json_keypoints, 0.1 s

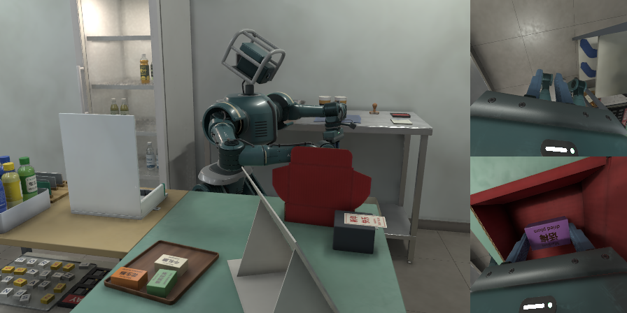R 527 -255 24, 12 3 -99, 30 -95 1, 73. L 361 188 88, 15 0 -99, 0 -100 0, 25. Base. Camera 1017 -1452 559, -57 78 -26, 81 59 -1
{"right": {"points": [512.5, -258.7, 142.9, 513.5, -210.8, 23.5, 541.0, -299.4, 24.2]}, "left": {"points": [342.6, 187.9, 206.6, 361.0, 165.1, 88.1, 361.2, 210.0, 88.0]}, "base": [0.0, 0.0, 0.000]}

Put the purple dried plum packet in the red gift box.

{"right": {"points": [513.0, -259.4, 141.9, 511.4, -203.7, 22.7, 543.3, -306.6, 22.9]}, "left": {"points": [342.9, 187.6, 206.7, 361.3, 164.8, 88.2, 361.5, 209.7, 88.1]}}
